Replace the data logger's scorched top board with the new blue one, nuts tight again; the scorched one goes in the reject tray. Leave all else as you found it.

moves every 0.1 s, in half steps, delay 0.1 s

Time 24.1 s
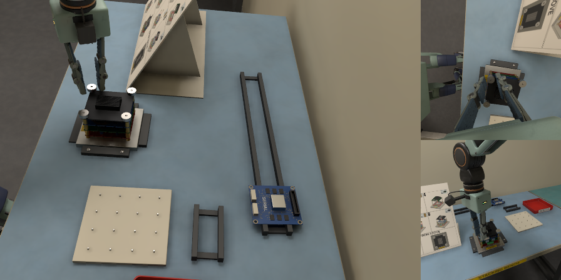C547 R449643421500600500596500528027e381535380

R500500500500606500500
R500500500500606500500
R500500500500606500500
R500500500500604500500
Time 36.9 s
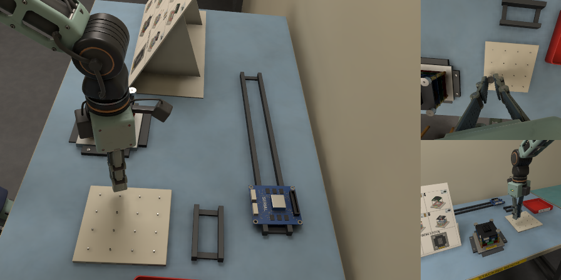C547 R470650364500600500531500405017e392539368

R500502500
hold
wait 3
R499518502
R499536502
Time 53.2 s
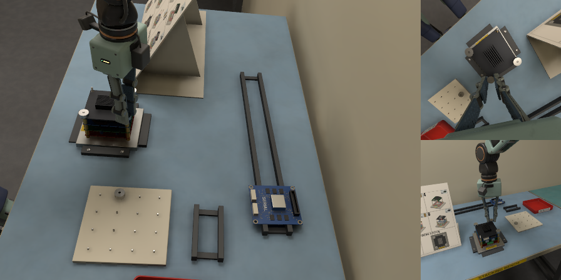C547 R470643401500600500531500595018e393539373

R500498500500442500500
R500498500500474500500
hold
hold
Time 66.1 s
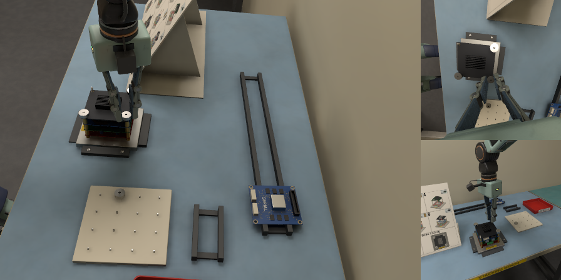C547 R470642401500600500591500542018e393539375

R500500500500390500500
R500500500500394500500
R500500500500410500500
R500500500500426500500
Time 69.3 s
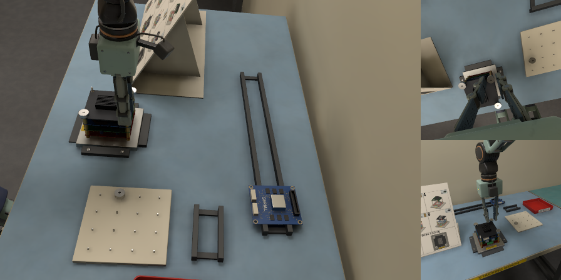C547 R470642401500600500499500400028e391538381

R500500500500510500500
R500500500500456500500
R500500500500422500500
R500500500500404500500
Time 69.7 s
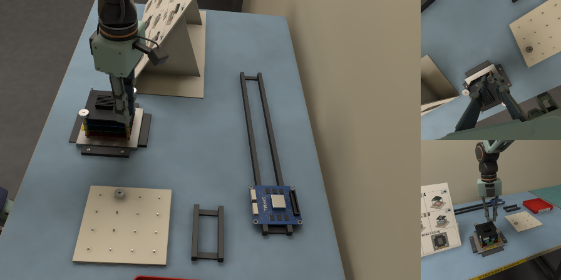C547 R470642401500600500479500402018e391538382

R500498500500398500500
R500498500500398500500
R500496500500398500500
R500496500500400500500
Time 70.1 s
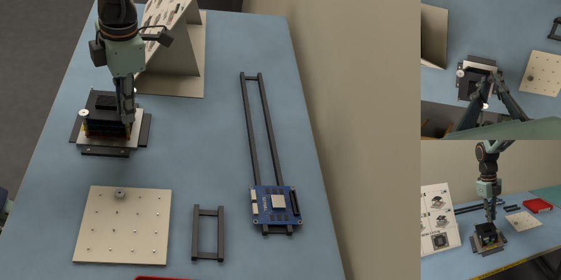C547 R470642401500600500551500414017e391538380

R500496500500400500500
R500494500500398500500
R500494500500398500500
R500494500500400500500
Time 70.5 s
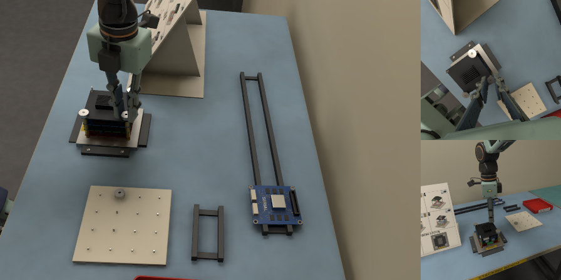C547 R470642401500600500597500475017e392538378

R500496500500398500500
R500496500500398500500
R500494500500398500500
R500494500500398500500
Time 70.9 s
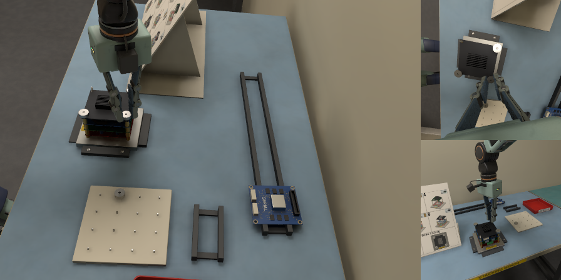C547 R470642401500600500587500549017e393538376

R500496500500398500500e505502481
R500496500502402501500
R500496500502414501500
R500496500500430500500
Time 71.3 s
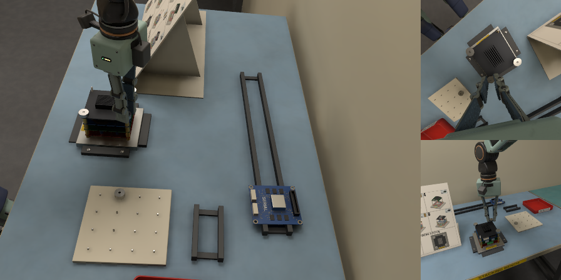C547 R470642401500600500528500596017e394539373

R498500499500462500500
R498500499500488500500
R500500500
hold
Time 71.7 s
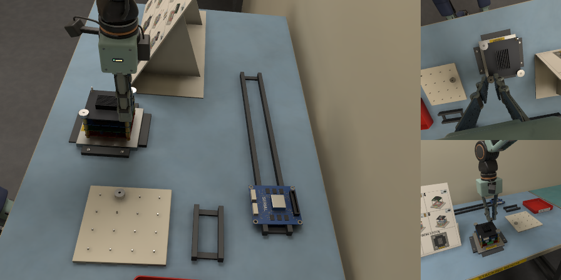C547 R470641401500600500496500600017e394539371

R500498500
R498486499
R501474498500504500500
R506468492500520500500
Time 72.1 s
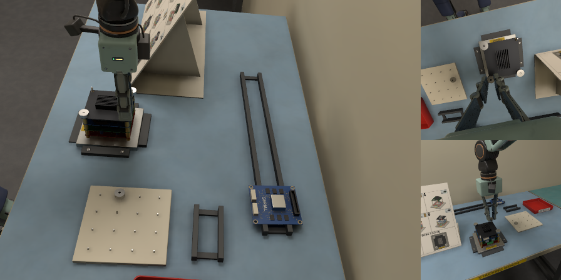C547 R470640401500600500496500600017e393539372

R509472482500542500500
R515484471500566500500
R518494463500582500500
R521500460500590500500
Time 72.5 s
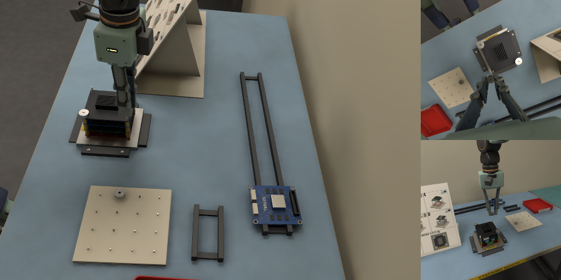C547 R472635397500600500527500596017e392538372

R523500460500592500500
R523500460500592500500
R521500460500590500500
R518502461498590499500
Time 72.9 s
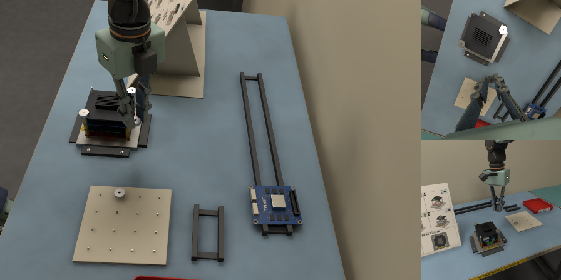C547 R477634388500600500582500557017e394539371

R521502460498592499500
R522500459500594500500
R522500459500592500500
R522500462498590499500
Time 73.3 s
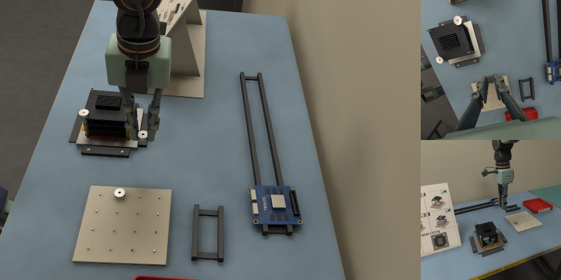C547 R481635379500600500600500490017e397540371

R519500462498592499500
R518502463500592500500
R519508466500590500500
R518518471500586500500
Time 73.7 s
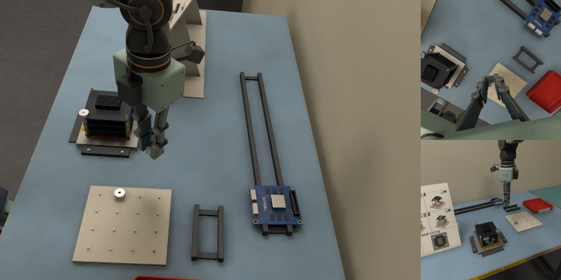C547 R485635371500600500570500428017e401542371

R515526474498574499500
R510550477498546499500
R507566485
R503556492
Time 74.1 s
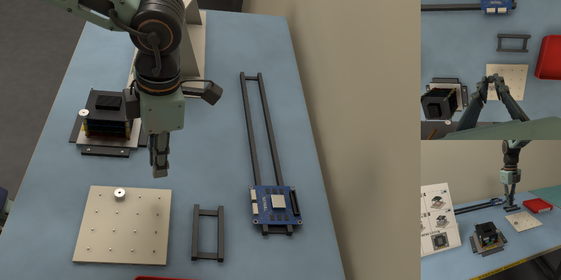C547 R488642365500600500524500403017e405545371

R501534498
R500516500
R500508500
hold
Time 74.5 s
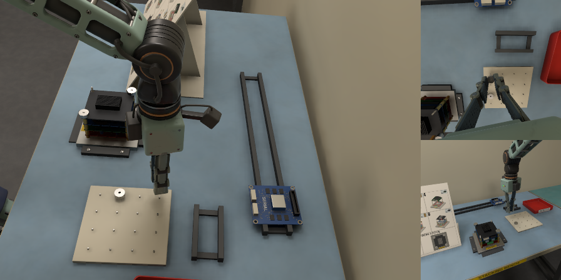C547 R489650364500600499523499403017e408546370

hold
hold
R500500500502500501500
hold
hold
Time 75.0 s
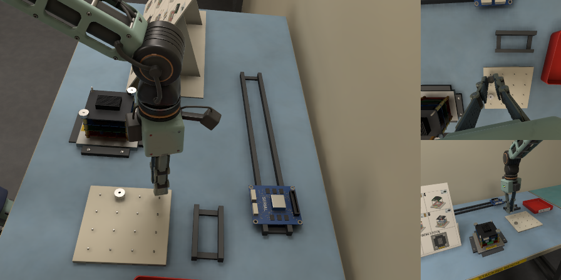C547 R489651364500600500523500403017e409547370

R500518503
R500534503
R499536502
R500526500
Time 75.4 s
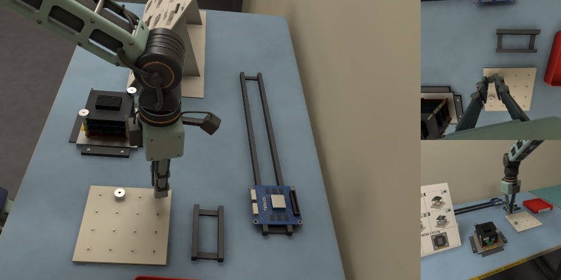C547 R489655364499600500524500403017e410548370

R500518500
R500512500
R498506499
hold
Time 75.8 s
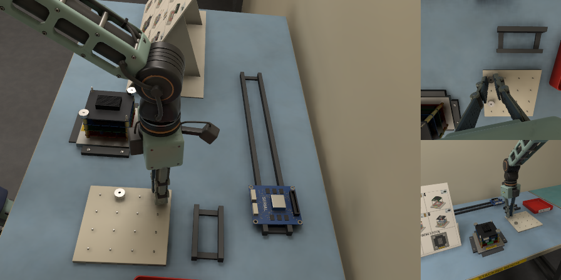C547 R489659364500600500524500403017e412549370

R500502500
hold
R500502500500500500511
hold
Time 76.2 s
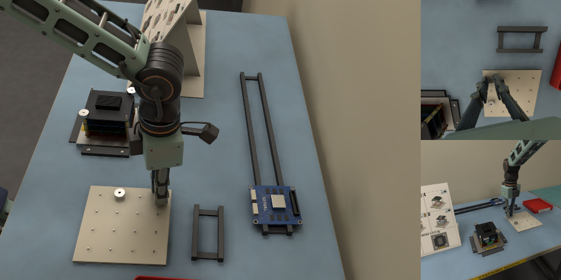C547 R489659364500600500523500403017e412549370

hold
hold
R500498500
R500488500
R500474500
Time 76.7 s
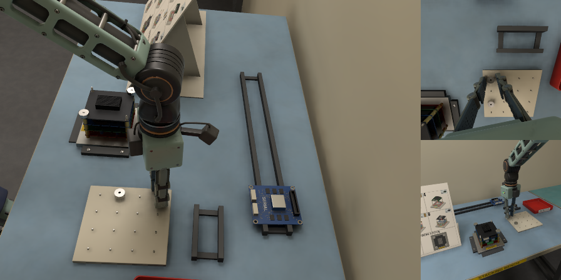C547 R489659364500600500523500403028e412549370

R500450500
R499430502500502500500
R489418511500506500500
R478422521500516500500
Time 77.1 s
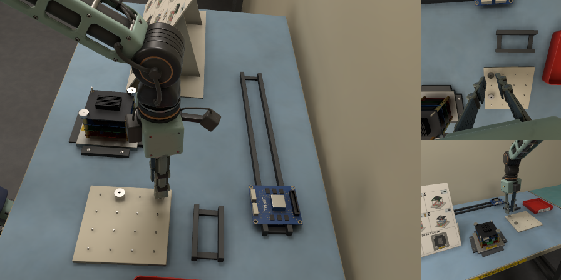C547 R489649364500600500523500403028e408546370

R473442525500546500500
R470468525500578500500
R467486530500590500500
R459492537502594501500
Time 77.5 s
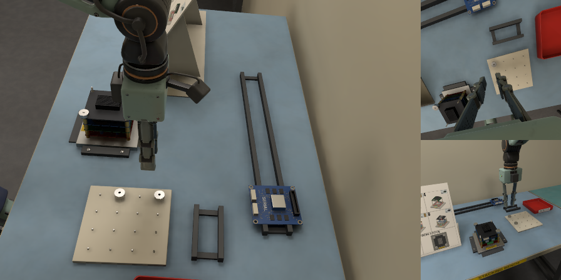C547 R483636369501600500489500401028e399541374

R457496540502594501500
R455500541500594500500
R455500541499596502500
R455500541502596501500
